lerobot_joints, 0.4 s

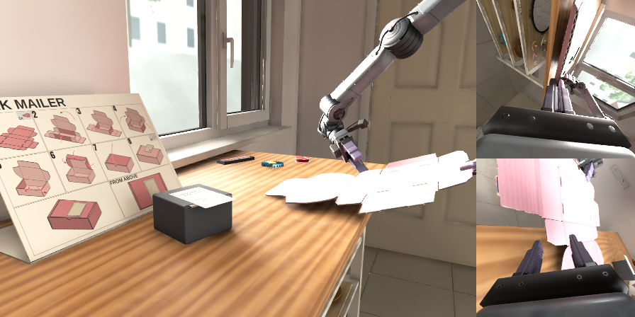R joints 53 9 -140 21 -38 90 114, 367 -168 796, -64 65 -41, 15 63 76, 53. L joints -44 33 -61 105 46 16 -74, 97 74 860, 82 -38 -42, 46 2 89, 2. Torso joints 624. Base. Camera 135 974 1034, 49 -85 -20, -87 -50 0
{"right_j1.pos": 53.2, "right_j2.pos": 8.9, "right_j3.pos": -139.5, "right_j4.pos": 21.5, "right_j5.pos": -38.2, "right_j6.pos": 89.8, "right_j7.pos": 114.4, "right_grip.pos": 57, "left_j1.pos": -44.3, "left_j2.pos": 33.2, "left_j3.pos": -61.3, "left_j4.pos": 105.4, "left_j5.pos": 46.1, "left_j6.pos": 15.8, "left_j7.pos": -73.9, "left_grip.pos": 3, "t1.pos": 623.7, "forward.pos": 0.0, "left.pos": 0.0, "turn_left.pos": 0.0}

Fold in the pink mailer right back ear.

{"right_j1.pos": 54.7, "right_j2.pos": 10.5, "right_j3.pos": -133.7, "right_j4.pos": 29.6, "right_j5.pos": -44.4, "right_j6.pos": 81.5, "right_j7.pos": 110.5, "right_grip.pos": 57, "left_j1.pos": -44.2, "left_j2.pos": 33.3, "left_j3.pos": -61.3, "left_j4.pos": 105.6, "left_j5.pos": 45.9, "left_j6.pos": 15.6, "left_j7.pos": -73.8, "left_grip.pos": 0, "t1.pos": 623.7, "forward.pos": 0.0, "left.pos": 0.0, "turn_left.pos": 0.0}
